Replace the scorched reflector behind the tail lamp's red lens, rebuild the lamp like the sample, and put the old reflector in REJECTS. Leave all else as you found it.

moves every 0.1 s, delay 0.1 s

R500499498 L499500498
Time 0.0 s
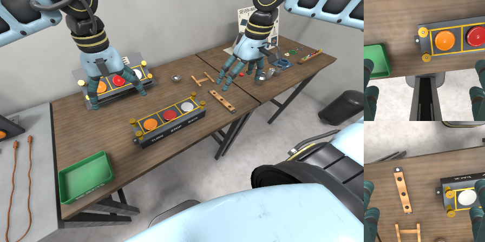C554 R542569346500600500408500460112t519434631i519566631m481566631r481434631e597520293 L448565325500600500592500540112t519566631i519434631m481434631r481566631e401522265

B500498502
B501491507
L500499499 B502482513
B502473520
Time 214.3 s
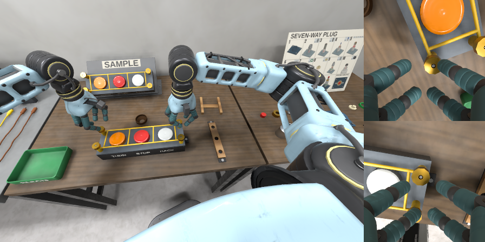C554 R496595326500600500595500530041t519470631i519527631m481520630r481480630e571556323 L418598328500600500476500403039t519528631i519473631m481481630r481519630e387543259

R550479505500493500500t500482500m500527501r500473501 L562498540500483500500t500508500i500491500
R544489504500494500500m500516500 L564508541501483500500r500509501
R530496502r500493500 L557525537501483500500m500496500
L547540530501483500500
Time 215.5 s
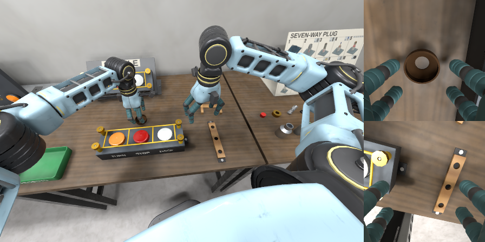C554 R511590327500600500593500536079t519452631i519548631m481548631r481452631e584553315 L446615347500600500510500401056t519536631i519464631m481465631r481536631e414552277

hold
hold
R499499498
R498499498 L499499497
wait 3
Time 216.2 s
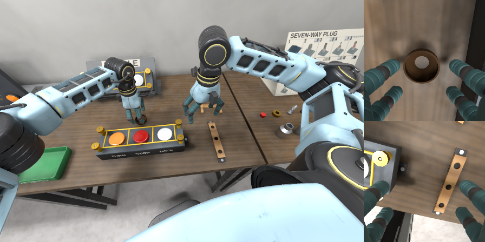C554 R511590327500600500593500536079t519452631i519548631m481548631r481452631e584553316 L445615346500600500510500401056t519536631i519464631m481465631r481536631e413552277

hold
L500507501
L500515502
L500520502
L499519501
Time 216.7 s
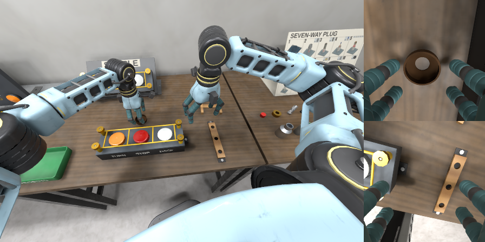C554 R511590327500600500593500536079t519452631i519548631m481548631r481452631e584553316 L446618347500600500510500401056t519536631i519464631m481465631r481536631e415554277

L499513499
Lt500494500i500506500m500506500r500494500
L500502498t500488500i500512500m500512500r500488500
L500501499t500488500i500512500m500512500r500488500
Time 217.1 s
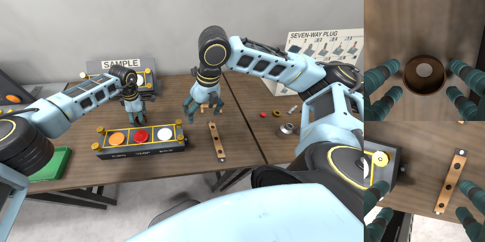C554 R511590327500600500593500536079t519452631i519548631m481548631r481452631e584553315 L446622347500600500510500401054t519535631i519465631m481465631r481535631e416555277

Lt500498499i500504499m500503499r500496499
Lt500496499i500508498m500507499r500493498
Lt500493498i500513497m500512497r500488497
L499500498t500491498i500513497m500513497r500487497
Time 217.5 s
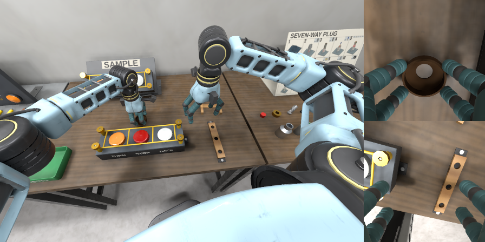C554 R511590327500600500593500536079t519452631i519548631m481548631r481452631e584553316 L446623348500600500510500401038t519527631i519473631m481473631r481527631e416556278

hold
hold
L499496498
L499489498500499500500
L498473497500495500500
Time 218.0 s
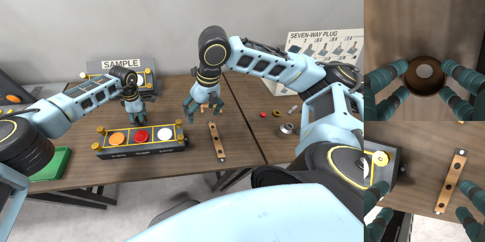C554 R511590327500600500593500536079t519452631i519548631m481548631r481452631e584553316 L445622348500600500510500401036t519526630i519474631m481474631r481527631e415555277

L495456495500491500500
L486442489500486500500
L475436482500483500500e471465488
L460443473500482500500
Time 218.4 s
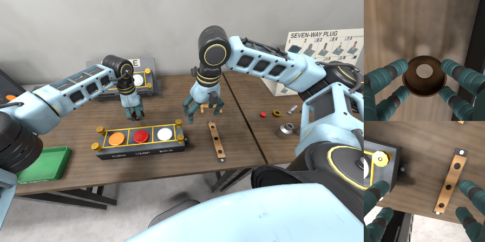C554 R511590327500600500593500536079t519452631i519548631m481548631r481452631e584553315 L444611346500600500518500402036t519526630i519474631m481474631r481527631e412550276

L449454465499481500500
L440470459499481500500
L435483455499480500500
L432492453499480500500
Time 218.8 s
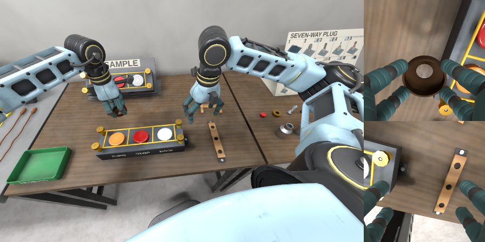C554 R511590327500600500593500536079t519452631i519548631m481548631r481452631e584553316 L427595336500600501540501408036t519526630i519474631m481474631r481526631e392540264

L431497452499480500500
L431498452499481500500
L431499452499481500500
L431500452499481500500
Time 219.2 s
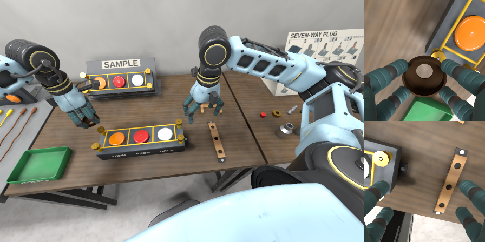C554 R511590327500600500593500536079t519452631i519548631m481548631r481452631e584553316 L406594322500600501559501419036t519526630i519474631m481474631r481526631e378541247

L431500453499480500500e476502445
L431502453499480500500
L432505453499480500500
L436517455499481500500
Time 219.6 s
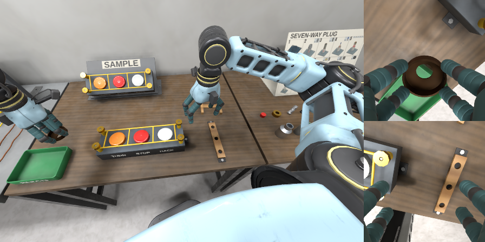C554 R511590327500600500593500536079t519452631i519548631m481548631r481452631e585553316 L384594308500600501575500434036t519526630i519474631m481474631r481526631e371542230

L442531459500481500500
L456549469500481501500
L470561479500482501500
L484559488499487501500
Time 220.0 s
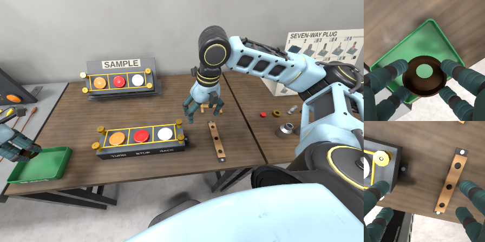C554 R511589327500600500593500536079t519452631i519548631m481548631r481452631e585553316 L367602297501600501586500449036t519526630i519474631m481474631r481526631e369546220

L493549493
L498534496
L501521498
L501510499501499500500
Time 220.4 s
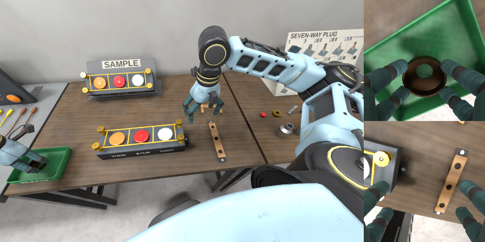C554 R511590327500600500593500536079t519452631i519548631m481548631r481452631e585553316 L363619294500600499591500459036t519526630i519474631m481474631r481526631e368550219

L501504499
hold
hold
hold
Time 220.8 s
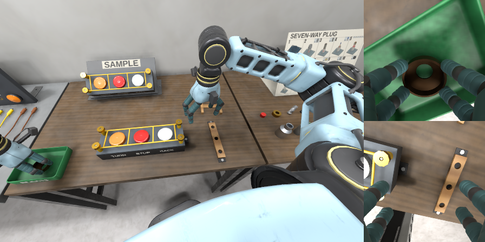C554 R511590327500600500593500536079t519452631i519548631m481548631r481452631e584553316 L363622294500600500591500459036t519526630i519474631m481474631r481526631e368551219

hold
hold
L502499500
hold
hold
L501500500
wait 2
L501499499t499495499i500509498m500509498r500491498
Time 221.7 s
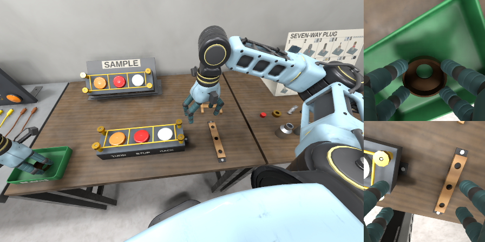C554 R511590327500600500593500536079t519452631i519548631m481548631r481452631e584553316 L363622294500600500591500459036t519526630i519474631m481474631r481526631e368551219

L501498499t500498499i500503499m500503499r500497499
Lt500501500i500499500m500499500r500501500
L501495500i500499500m500499500r500501500
L501480500t500503500i500497500m500497500r500503500e499492500
L501461500t500505500i500495500m500495500r500505500e500488498
